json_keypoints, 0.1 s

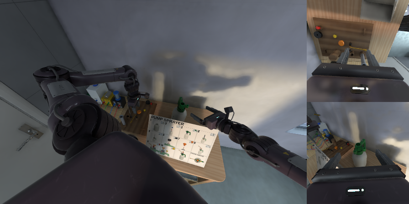R 554 146 321, 25 89 -38, 96 -27 0, 110. L 320 483 229, 0 -2 -100, -83 -56 1, 54. Base. Head 48 48. Camera 108 63 811, 44 50 -75, 75 -67 0
{"right": {"points": [524.3, 38.6, 366.1, 491.3, 163.0, 320.9, 616.6, 128.3, 320.7]}, "left": {"points": [319.7, 485.1, 348.9, 289.4, 462.1, 229.2, 350.7, 503.2, 228.5]}, "base": [0.0, 0.0, 0.000], "head": [0.843, 0.839]}

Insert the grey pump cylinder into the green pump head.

{"right": {"points": [524.5, 38.3, 365.1, 491.4, 162.9, 320.2, 616.6, 128.2, 319.8]}, "left": {"points": [269.9, 517.9, 337.9, 242.4, 492.7, 218.0, 298.2, 541.0, 217.7]}, "head": [0.840, 0.839]}
